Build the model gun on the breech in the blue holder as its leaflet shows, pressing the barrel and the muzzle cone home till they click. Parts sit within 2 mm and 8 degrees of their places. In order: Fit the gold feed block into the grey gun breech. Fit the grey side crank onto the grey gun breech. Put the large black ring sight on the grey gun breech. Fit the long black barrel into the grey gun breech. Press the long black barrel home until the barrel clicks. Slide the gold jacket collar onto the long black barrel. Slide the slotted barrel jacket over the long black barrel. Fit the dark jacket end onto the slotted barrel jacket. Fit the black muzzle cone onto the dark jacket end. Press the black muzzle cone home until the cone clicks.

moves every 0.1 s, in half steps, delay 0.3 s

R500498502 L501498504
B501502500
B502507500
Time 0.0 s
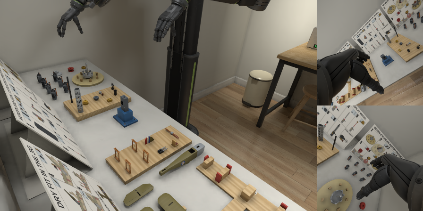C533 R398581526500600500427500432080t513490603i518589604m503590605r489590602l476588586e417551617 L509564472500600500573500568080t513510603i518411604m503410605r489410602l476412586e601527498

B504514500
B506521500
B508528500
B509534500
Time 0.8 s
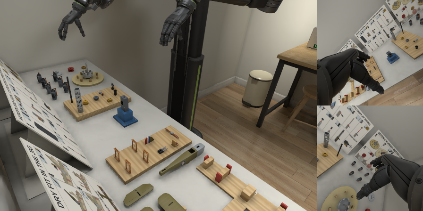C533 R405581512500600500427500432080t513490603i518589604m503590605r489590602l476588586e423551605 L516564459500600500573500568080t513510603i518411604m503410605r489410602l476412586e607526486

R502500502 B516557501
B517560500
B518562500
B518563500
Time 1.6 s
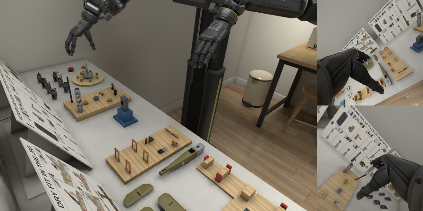C533 R429581466500600500427500432080t513490603i518589604m503590605r489590602l476588586e446551560 L540564412500600500573500568080t513510603i518411604m503410605r489410602l476412586e631527441

R501498504 B516557500
B515553500
B514549501
B513544501
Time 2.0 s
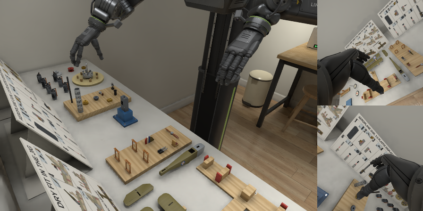C533 R442581441500600500427500432080t513490603i518589604m503590605r489590602l476588586e459551535 L553564387500600500573500568080t513510603i518411604m503410605r489410602l476412586e644527416

B511539500
B509533500
B508527500
B506520500
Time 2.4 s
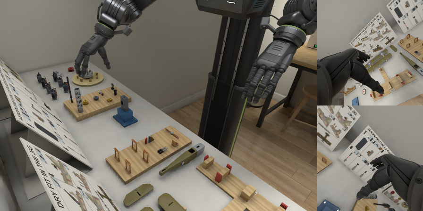C533 R452581421500600500427500431080t513490603i518589604m503590605r489590602l476588586e469551515 L563564367500600501573500568080t513510603i518411604m503410605r489410602l476412586e654527396

B504513500
B502506500
hold
hold
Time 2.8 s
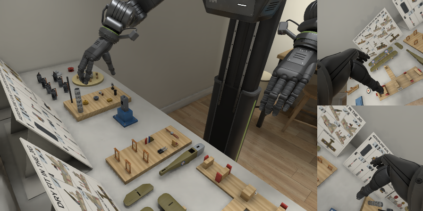C533 R458581411500600500427500431080t513490603i518589604m503590605r489590602l476588586e475551504 L569564357500600501573500568080t513510603i518411604m503410605r489410602l476412586e660526384

hold
hold
hold
hold
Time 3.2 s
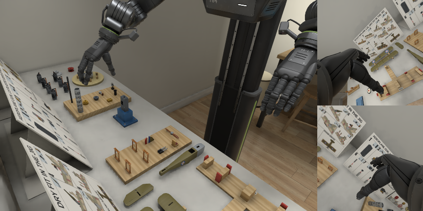C533 R457581411500600500427500432080t513490603i518589604m503590605r489590602l476588586e476551502 L569564357500600500573500568080t513510603i518411604m503410605r489410602l476412586e661526383

hold
hold
hold
R501506504e500506498 L501504504e500504498
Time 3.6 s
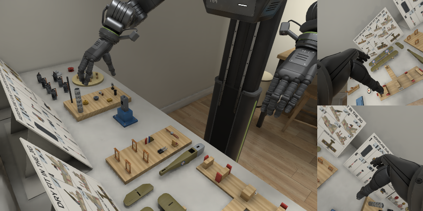C533 R458581411500600500427500431080t513490603i518589604m503590605r489590602l476588586e476551502 L569564357500600500573500568080t513510603i518411604m503410605r489410602l476412586e661527383

R500520502e500520498 L500520502e500518498
R500538502e502538498 L500538502e500536498
R500552502e502550500 L500552502e500546498
R500558502e502554500 L500556502e500552500
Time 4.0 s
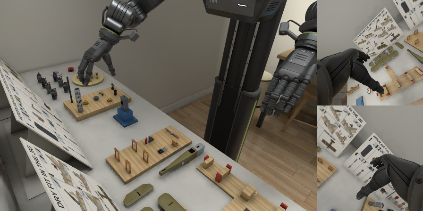C533 R458582411500600500427500431080t513490603i518589604m503590605r489590602l476588586e476551502 L569565357500600500573500568080t513510603i518411604m503410605r489410602l476412586e661527383

R500554502e500552500 L501554504e500550500
R501542504e498548498 L503542504e500546498
Re498532498 Le499530496
hold
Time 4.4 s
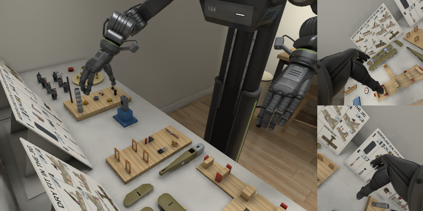C533 R458591411500600500427500432080t513490603i518589604m503590605r489590602l476588586e476559502 L569574357500600500573500568080t513510603i518411604m503410605r489410602l476412586e661534383

R500500502 L500500502
hold
hold
hold
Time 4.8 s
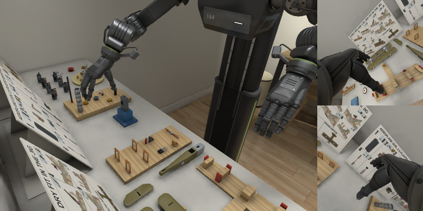C533 R458595411500600500427500431080t513490603i518589604m503590605r489590602l476588586e476565502 L569578357500600500573500568080t513510603i518411604m503410605r489410602l476412586e661541383

hold
Ri499500500m500496500r500499500
Ri498500500m500476497r500485501l500495502
Ri496500500m501455480r501459492l503472506
Ri496500500m502455466r502447467l506450491
Rm501472462r502462457l506452467
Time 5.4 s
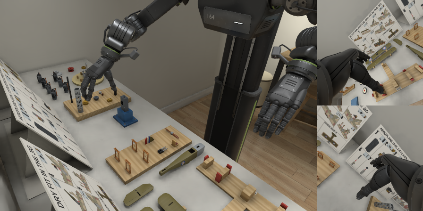C533 R458595411500600500427500431080t513490603i517589604m503587605r489589602l476588586e476565502 L569578357500600500573500568080t513510603i518411604m503410605r489410602l476412586e661541383

Rl502473462
Rr501498485
Rm500500497r500499494l501501490
R501498504t500502501i500498501r500500495l500501496
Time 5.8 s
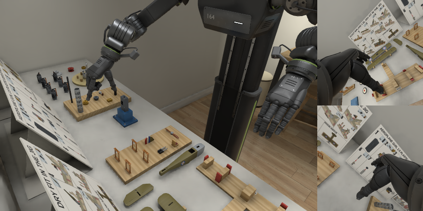C533 R458595411500600500427500431060t513490603i513588604m505538569r491534567l481533568e476565502 L569578357500600500573500568080t513510603i518411604m503410605r489410602l476412586e661541383

R498500514500494500500t500507501i500492501e489488516
R497504529500486498500t500511501i500488501e478478538
R493514550499470496500t500512501i500488500e477472565
R491526566499456492500i500489500
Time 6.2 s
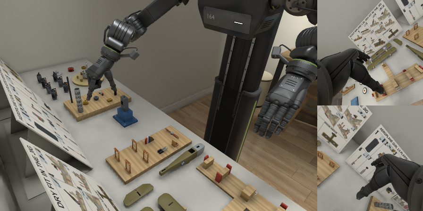C533 R458595411500600500427500431059t513490603i513587605m505537563r492534556l482533551e476565502 L569578357500600500573500568080t513510603i518411604m503410605r489410602l476412586e661541383

R488540583500444490500i500495500
R488550595500436488500t500504498i500495500
R486556606500430488500t500508499i500496500
R485560610498428488500t500502500i500495500
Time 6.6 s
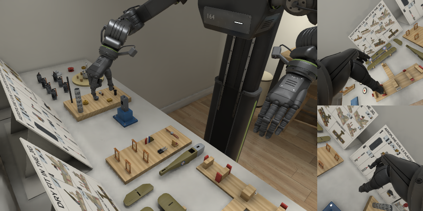C533 R457599419502600501442502419038t513504606i513571606m505537563r492534555l482533551e472561512 L569578357500600500573500568080t513510603i518411604m503410605r489410602l476412586e661541383

R483560611498430488500t501518498i502479496m500500498r500500498l501500498
R483562611498430488500t500502500i499500500m500499500r500499500l501500500
R484562606498430488500t499501500i499505500r500500501
R486560604498430488500m500500501r500500501
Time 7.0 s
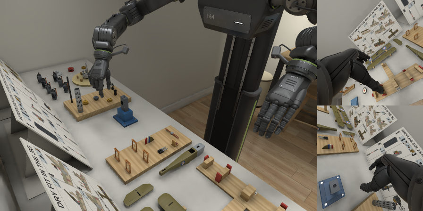C533 R454609437508600504481505402030t513509605i513566606m505537563r492534555l482533550e471555529 L569578357500600500573500568080t513510603i518411604m503410605r489410602l476412586e661540383

R487560598498430488500
R489558589498430488500i500501500
R492552572498434488500
R496544558500442490500
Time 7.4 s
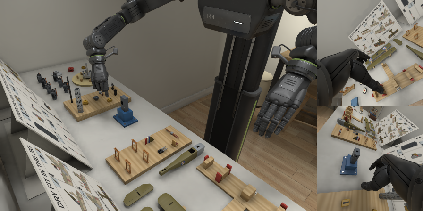C533 R451620456513599507523504403027t512512605i513566605m505536563r492534556l483533550e472553536 L569578357500600500573500568080t513510603i518411604m503410605r489410602l476412586e661540383

R499536539501458492500e493510459
R498530525501472496500e490502465
R500522514e492500477
R501514508e496500487
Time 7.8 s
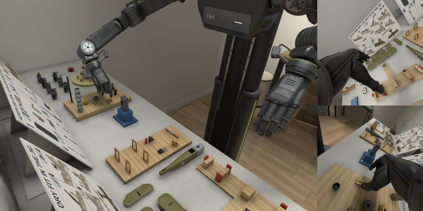C533 R450629469516598512558500418027t512512605i513567605m505537563r492534556l483533550e473557531 L569578357500600500573500568080t513510603i518411604m503410605r489410602l476412586e661540383

R501506504500498500500e497498492
hold
hold
hold
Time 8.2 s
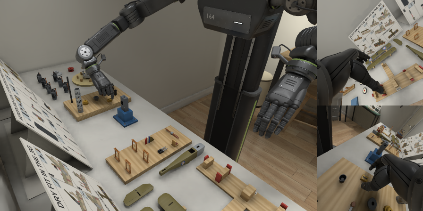C533 R450633471516598513565500424027t512512605i513567605m505537563r492534556l483533550e472557527 L569578357500600500573500568080t513510603i518411604m503410605r489410602l476412586e661541383

hold
hold
R502498502
hold
R503498504
hold
R502498502
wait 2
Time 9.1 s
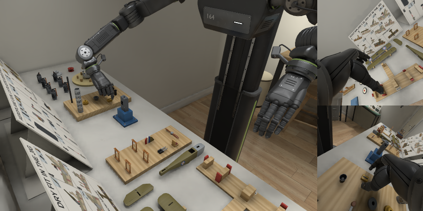C533 R449633471516598513565500424027t512512605i513567605m505537563r492534556l483533550e472557527 L569578357500600500573500568080t513510603i518411604m503410605r489410602l476412586e661541383

R502508500t500505500i500495500
R502518498500498500500
R502524500t500505500i500495500
R502524500t500505500i500495500
R502518500t500505500i500495500
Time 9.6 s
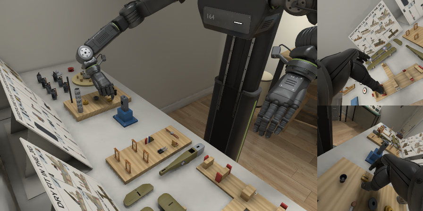C533 R450634471516598513565500424024t512514605i513565605m505537563r492534556l483533550e472557527 L569578357500600500573500568080t513510603i518411604m503410605r489410602l476412586e661541383

R502512500t500505500i500495500
R502506502t500505500i500495500
Rt500505500i500495500
Rt500505500i500495500
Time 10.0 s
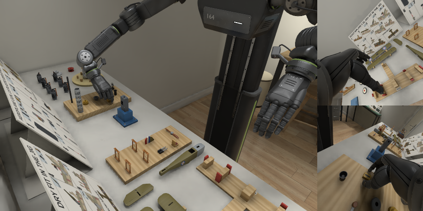C533 R450638471516598514566500425016t512519605i513559605m505537563r492534556l483533550e472559524 L569578357500600500573500568080t513510603i518411604m503410605r489410602l476412586e661541383

Rt500505500i500495500
Rt500505500i500495500
Rt500502500i500495500
Rt500505499i500496499l500500499
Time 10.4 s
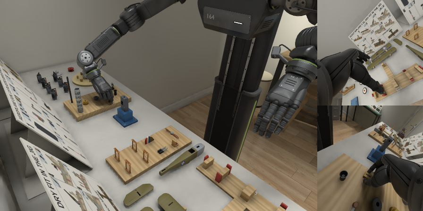C533 R450638471516598514566500425007t512525605i513553605m505537563r492534556l483533550e472560524 L569578357500600500573500568080t513510603i518411604m503410605r489410602l476412586e661541383

Rt501509497i502492497m500500497r500500498l500500498
Rt501511496i502491496
Rt501512497i502490497r500500497l500500498
Rm500500497l501500498
Ri501490497r500500498
